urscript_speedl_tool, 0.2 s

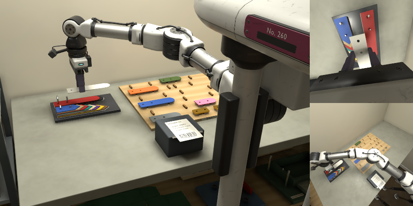R -270 524 1159, 0 100 0, -37 0 93, 39. Base. Camera 620, 0 45 89, 100 -1 0

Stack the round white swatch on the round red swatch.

speedl(in_tool([0.000, 0.000, 0.000, 0.00, 0.00, 0.00]), a=5)
rq_move(186)
set_base([0.000, 0.147, 0.00])
